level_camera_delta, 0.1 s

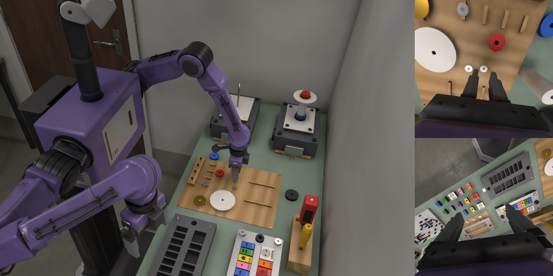R -133 719 459, 0 100 0, 55 0 83, 94. L 127 1043 957, 0 100 0, 28 0 96, 26. Base. Camera 1092, 1 66 75, 100 -1 0

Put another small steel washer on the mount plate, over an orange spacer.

R500500500 L500512500 B500500500
